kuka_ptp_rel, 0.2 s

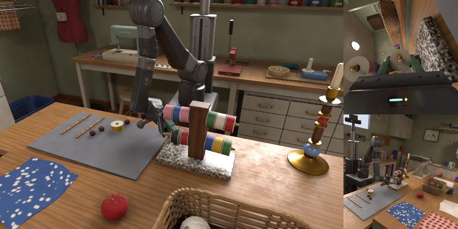R joints 22 53 108 111 78 117, 531 52 90, 72 69 -9, -17 5 -98, 52. Torso joints 406. Base. Camera 1212 255 570, -84 -27 -48, -31 95 0

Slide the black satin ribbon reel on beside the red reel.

PTP_REL {A1 -0.66, A2 0.01, A3 0.18, A4 0.68, A5 -0.14, A6 -0.26}
GRIP(42.4)
